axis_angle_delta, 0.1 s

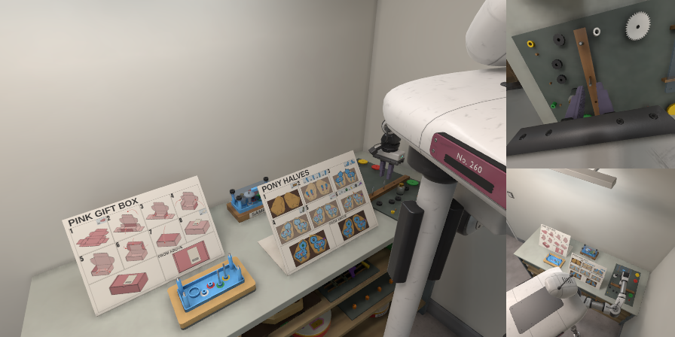R 766 -103 97, 0 0 -100, 84 54 1, 22. Base. Camera -270 436 730, 89 2 -46, -3 -100 -9

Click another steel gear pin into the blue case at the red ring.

position: 0.0 0.0 -0.5; rotation: -0.95 -0.29 -0.14 0.1
base: 0.0 0.0 0.0
